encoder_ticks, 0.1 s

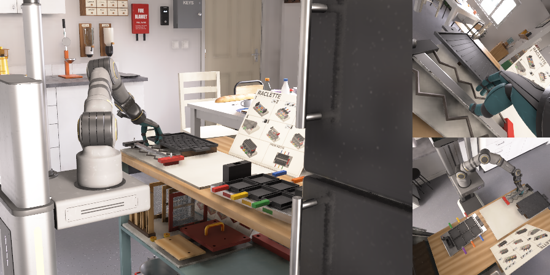R joints -64 50 -13 74 -40 41 86, 459 427 926, 8 0 -100, 100 0 8, 29, tips 13 19 104, 20 60 105, 5 60 105. Torso joints 577. Base. Camera -505 -1401 1409, 54 81 -22, 83 -56 0
1318,2612,1905,2888,1589,2509,3022,29,13,19,104,20,60,105,5,60,105,577,0,0,2048

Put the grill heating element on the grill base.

1315,2613,1902,2895,1586,2503,3029,29,13,19,104,20,61,105,5,60,105,577,0,0,2048
